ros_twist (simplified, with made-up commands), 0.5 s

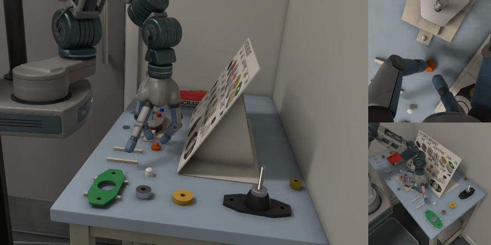R 381 -110 39, 0 1 -100, 88 -48 0, 21, tips 0 -20 158, 124 0 139, 0 20 158, -124 0 139. Base. Camera 395 -987 430, 6 93 -37, 100 -3 7

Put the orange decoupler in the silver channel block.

twist: {linear: {x: 0.001, y: 0.000, z: -0.022}, angular: {x: 0.00, y: 0.00, z: 0.00}}
gripper: {position: 0.021}
thumb: {thumb_x: 0.000, thumb_y: 0.000, thumb_z: 0.000}
index: {index_x: 0.000, index_y: 0.000, index_z: 0.000}
middle: {middle_x: 0.000, middle_y: 0.000, middle_z: 0.000}
ring: {ring_x: 0.000, ring_y: 0.000, ring_z: 0.000}
cmd_vel: {linear: {x: 0.000, y: 0.000}, angular: {z: 0.000}}
